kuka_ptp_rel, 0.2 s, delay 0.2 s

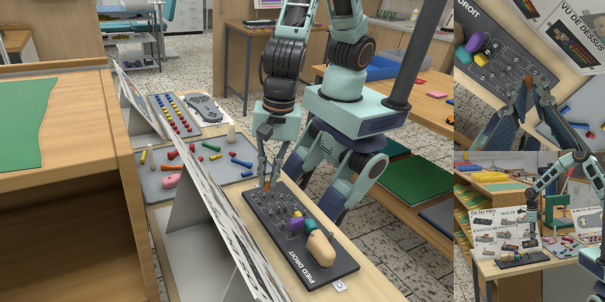R joints -12 33 24 103 -18 48 -13, 453 250 964, 0 0 -100, 84 -54 1, 12. Torso joints 391. Base. Camera 764 697 1389, -34 -76 -55, -92 39 3

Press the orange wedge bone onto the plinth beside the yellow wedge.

PTP_REL {A1 -2.30, A2 2.22, A3 1.57, A4 -2.99, A5 -1.59, A6 1.69, A7 -3.60}
GRIP(8.2)
